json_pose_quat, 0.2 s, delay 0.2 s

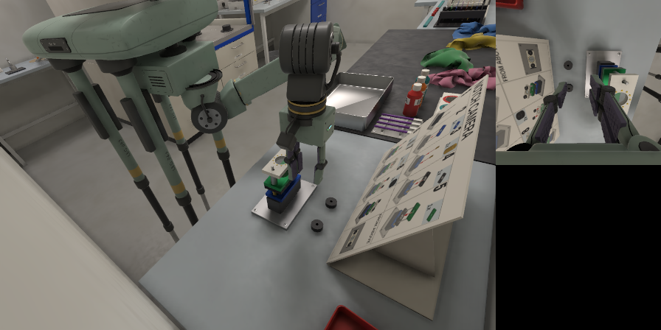R 591 -155 166, -1 0 -100, -99 14 1, 39. Base. Camera 722 -529 532, -46 62 -64, 86 48 -16
{"arm": {"position": [0.591, -0.155, 0.166], "rotation": [0.003, 0.655, -0.755, -0.004], "gripper": 0.039}, "base": [0.000, 0.000, 0.000]}

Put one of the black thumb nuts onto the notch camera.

{"arm": {"position": [0.620, -0.170, 0.076], "rotation": [-0.002, 0.652, -0.758, 0.001]}}
